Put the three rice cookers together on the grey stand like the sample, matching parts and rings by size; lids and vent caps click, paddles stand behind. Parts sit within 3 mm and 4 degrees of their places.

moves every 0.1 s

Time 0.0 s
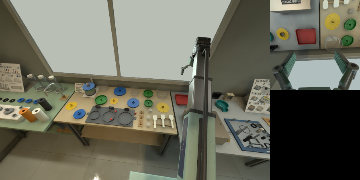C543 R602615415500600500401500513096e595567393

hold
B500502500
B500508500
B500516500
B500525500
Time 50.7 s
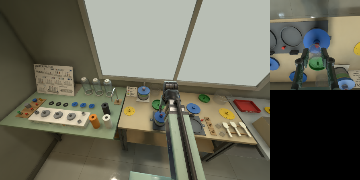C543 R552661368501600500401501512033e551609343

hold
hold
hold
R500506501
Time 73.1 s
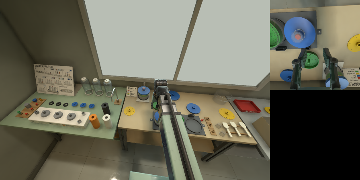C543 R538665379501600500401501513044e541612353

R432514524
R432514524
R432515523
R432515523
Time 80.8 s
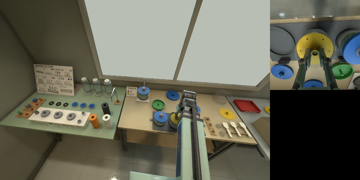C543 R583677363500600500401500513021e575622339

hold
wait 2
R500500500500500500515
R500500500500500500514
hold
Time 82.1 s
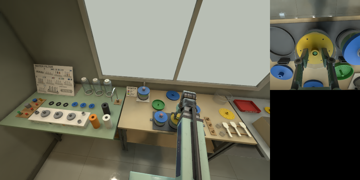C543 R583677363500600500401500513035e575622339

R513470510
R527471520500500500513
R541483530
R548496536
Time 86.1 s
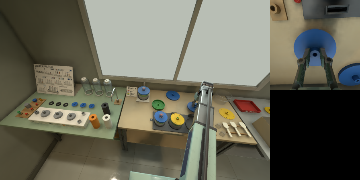C543 R636687402500600500401500513025e623630381

R476444482
R465451474
R454466466
R446479461
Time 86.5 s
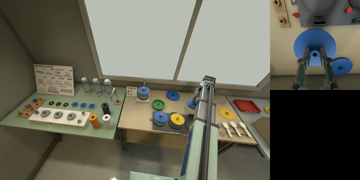C543 R626670395500600500401500513025e614616373

R443489458
R442495457
R442497457
R441498457
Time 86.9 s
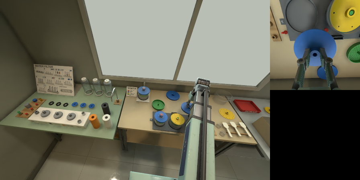C543 R607667381500600500401501513025e596614358

R442498458
R444499459
R453499465
R464499473
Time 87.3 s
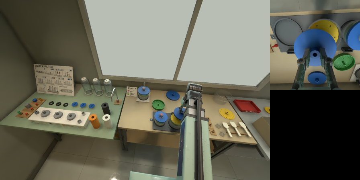C543 R589667368501600500401501513025e580614344

R479499484
hold
R497500498
hold
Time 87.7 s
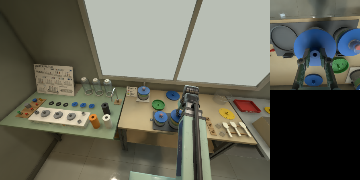C543 R583667364500600499401500513025e575614340

hold
R500505500
R500510500
R500513500
R500512500
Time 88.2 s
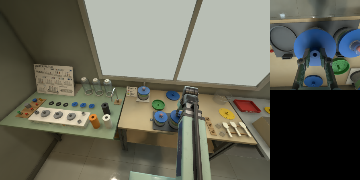C543 R583669364500600499401500513025e575616340

R500511500
R500509500
R500506500
hold
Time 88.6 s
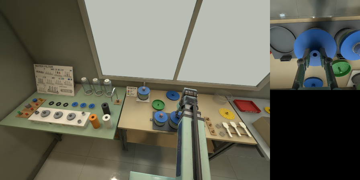C543 R583673364500600499401500513025e575618340

hold
R500504500
R500506500
R500510500
R500512500
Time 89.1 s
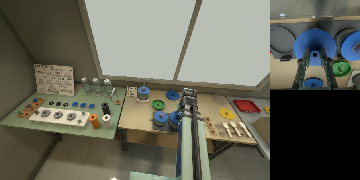C543 R583673364500600500401500513026e576619340

R500512500
R500509500500500500500
R500504500
R500500500
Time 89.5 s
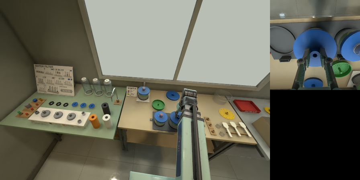C543 R583674364500600500401500513025e576619340

R500499500
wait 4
R500500500
R500501500
hold
hold
R500501500500500500515
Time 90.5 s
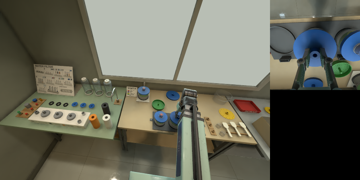C543 R583674364500600500401500513025e575619340

hold
hold
hold
hold
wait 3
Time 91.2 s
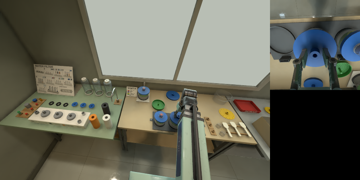C543 R583674364500600500401500513040e576619340

R500489500
R501477501
R505468504500503500500
R511470509499507500496
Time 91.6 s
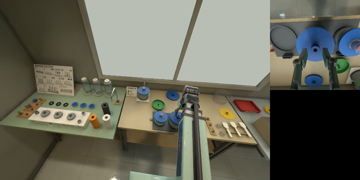C543 R584667364500600500401500514040e576615340

R521482516498516501500
R530497522497525502500
R538513529497529502500
R543524533497530502500
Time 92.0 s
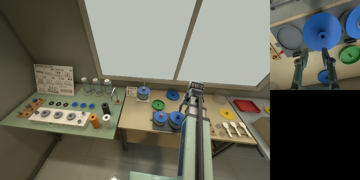C543 R594666372498600497408499539036e584612348

R545532535497529501500
R544535533497529501500
R535533526497526501500
R524528518497522501500
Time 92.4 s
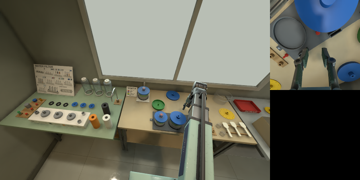C543 R607677382494600494425500566036e598620361

R513518510498515501500
hold
hold
hold
hold
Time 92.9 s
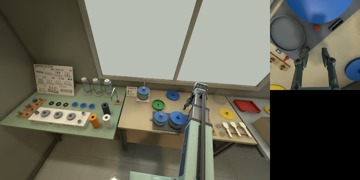C543 R609680384493600494432500574036e602624364

R493505496
R486510491
R477516485
R474519482
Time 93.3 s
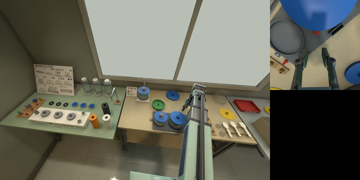C543 R606683381493600494432500573036e599627362

R477519484
R482519487
R488517492
R492515494
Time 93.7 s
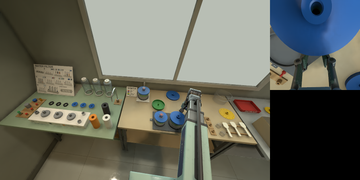C543 R599689377493600494432500573036e593632357

R496510496
R498505498
hold
R500500500501500500474
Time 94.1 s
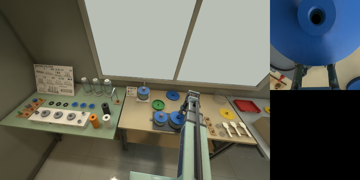C543 R598692376493600494432500573036e592634356

hold
hold
hold
hold
hold
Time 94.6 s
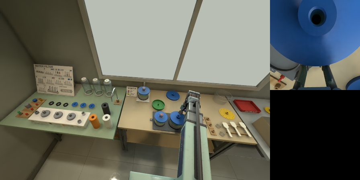C543 R598692376493600495432499573015e592634355

R502489502499500500494
R504477504
R505461505
R503450503500500500500
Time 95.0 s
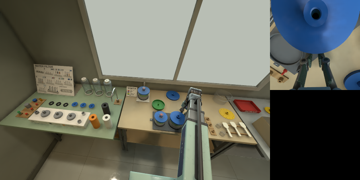C543 R599684377493600494432500573015e593629357

R499441499
R494437495
R489446491500498500500
R484459488500495500500
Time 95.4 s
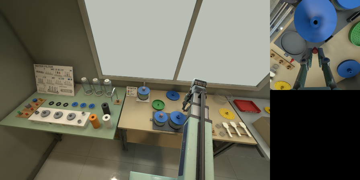C543 R597664375494600494431500573015e592613356

R481475485500488500500
R479485484500482500500
R478494483500477500500
R477499482500476500500
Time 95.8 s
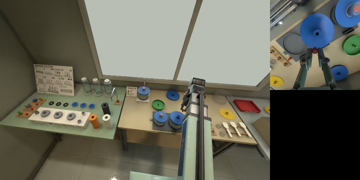C543 R590659370495600494418500558015e585607351

R477504482499477500500
R478506483499480500500
R485505488499486500500
R492503493
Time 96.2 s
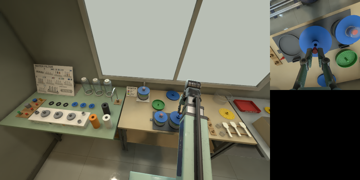C543 R584661365497600492408500539015e578609346

hold
hold
hold
R500506500
R500513500
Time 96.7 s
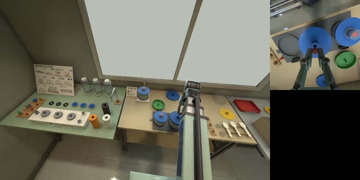C543 R584662365497600492407500538015e578609346

R499516500
R500516500
R500514500
R500512500
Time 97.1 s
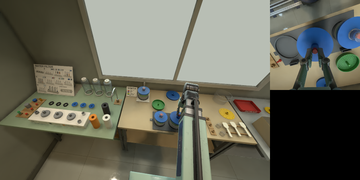C543 R584667365497600491408500538015e578613346

R500508500
hold
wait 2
R500500500500500500514
R500500500500500500513
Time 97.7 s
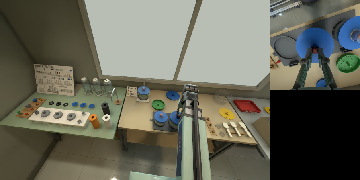C543 R584668365497600492408500538015e578615345

hold
hold
hold
hold
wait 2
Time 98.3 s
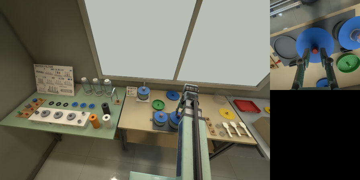C543 R583668365497600492408500538028e578615345

R501488500
R506476498
R523472494501505500500
R542478489502510499526
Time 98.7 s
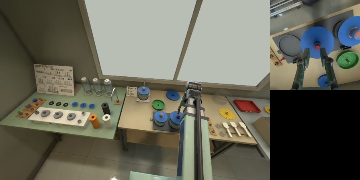C543 R587662364497600492408500540028e580610345

R558492484502513499500
R565505482501514499500
R567515481501514499500
R568520482501514498500
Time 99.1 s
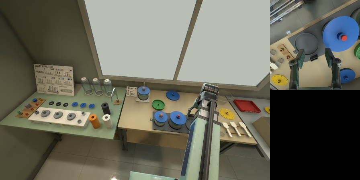C543 R608663358496600495416500554054e596610340

R568521482501514498500
R568521482501514498500
R568521482502514498500
R567521481502514498500
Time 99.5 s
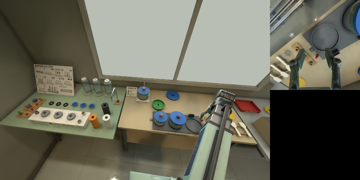C543 R631670352497600497426500567054e614615335

R567521481502514497500
R567521481501514498500
R567521482501514498500
R565520483501513498500
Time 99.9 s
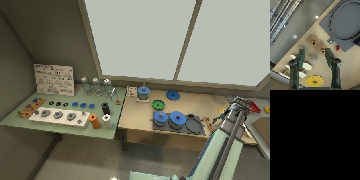C543 R653677346498600499438499578054e633621329

R555517485501512498500
R542513488501509498500
R525508493
hold
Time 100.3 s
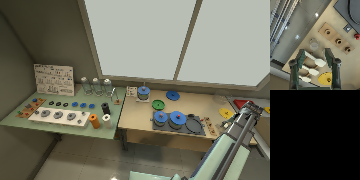C543 R666681342500600501446499584054e646625326

hold
hold
hold
R500508500
R501517500
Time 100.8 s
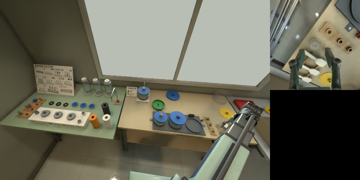C543 R667683342500600500446500584054e647625326

R501526500
R501529501500501500500
R500527500
R500522500
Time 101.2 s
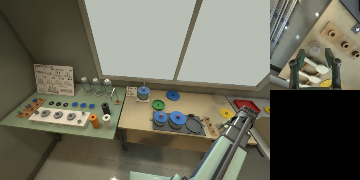C543 R667692342500600500446500584054e647633326

R500514500
R500507500
hold
R500501500500500500468
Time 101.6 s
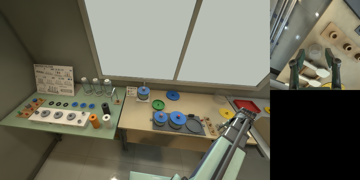C543 R667694342500600500446500584054e647636326

hold
hold
hold
hold
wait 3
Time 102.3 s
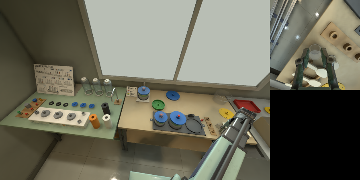C543 R667694342500600500446500584032e647636326

R495491501500497500500
R488481503500493500500
R472473507500488500500
R456470511500485500500
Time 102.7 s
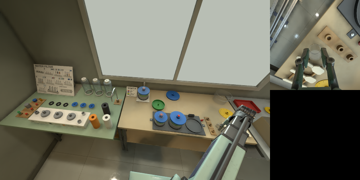C543 R662688343500600500439500580032e644632327

R443471515500484500500
R437471516500484500500
R434473517500483500500
R433473517500482501500
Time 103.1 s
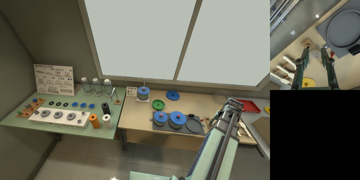C543 R641679349501600500425501567032e626624330

R433474517500481501500
R434473517500480501500
R434474517500480501500
R433474517500480501500
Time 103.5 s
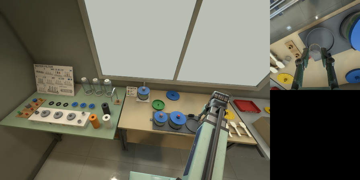C543 R619670354500600500412500548032e607617333

R433474517500481501500
R433474517500482500500
R433475518500483500500
R436478517500483501500
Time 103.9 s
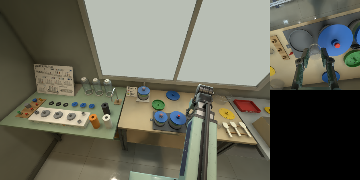C543 R597661360501600500404501529032e588610337

R445486514500484501500
R458495511500485501500
R475500507500490501500
R488501503500494501500
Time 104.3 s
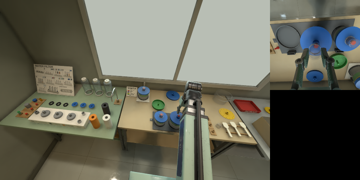C543 R583659364500600500401500514032e576607340

R497500501
hold
hold
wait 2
R500506501
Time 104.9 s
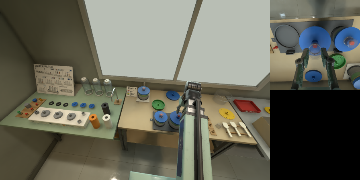C543 R583659364500600500401500513032e576607340

R500512501
R500516501
R500515500
R500516500
